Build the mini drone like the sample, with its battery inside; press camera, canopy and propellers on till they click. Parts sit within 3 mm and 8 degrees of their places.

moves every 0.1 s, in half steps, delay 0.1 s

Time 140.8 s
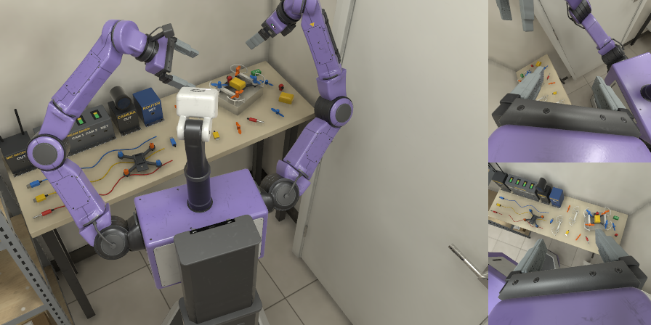C549 R510705558446577535546492588094e566739523 L469704510574563525501536407094e383724448

B521502579
B520502574
B518502566
B516502559
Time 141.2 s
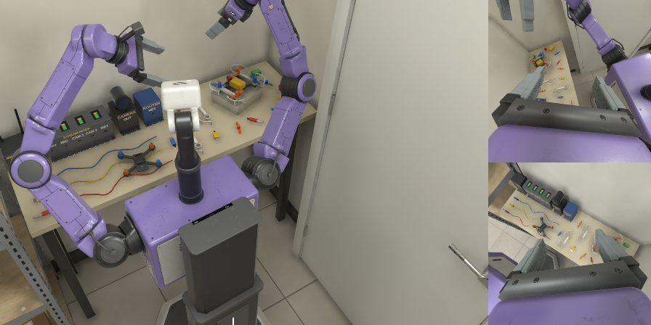C549 R479705568440577523527492596094e542739545 L449704513567563540521536409094e378724435

B514502550
B512501541
R504500499 L503500500 B509501532
L504500502500502500500 B507501524
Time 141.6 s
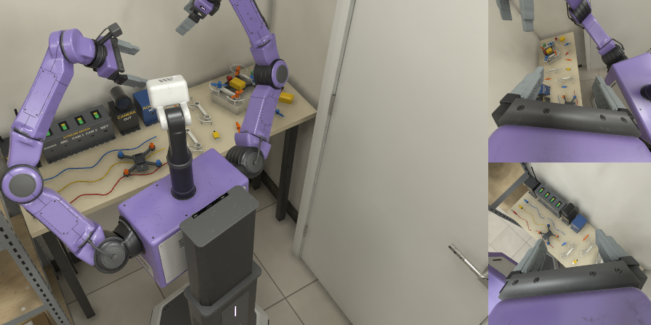C549 R458705571438577515513492599094e525739556 L436704512561563549533536413094e376724426

B505501515
R504498499500502500500 B502501506
hold
hold
